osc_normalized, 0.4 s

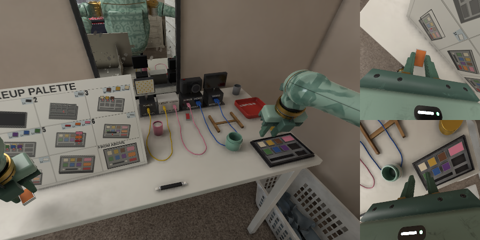R 549 -416 93, 26 -7 -96, -25 -97 0, 29. L 525 309 73, 24 17 -96, 57 -82 0, 25. Base. Camera 211 -21 489, 76 -19 -62, -25 -97 0

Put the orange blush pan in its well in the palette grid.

[0.000, 0.000, 0.000, 0.000, 0.000, 0.000, 0.48, -0.004, 0.001, 0.044, 0.000, 0.000, 0.000, 1.00, 0.000, 0.000, 0.000]
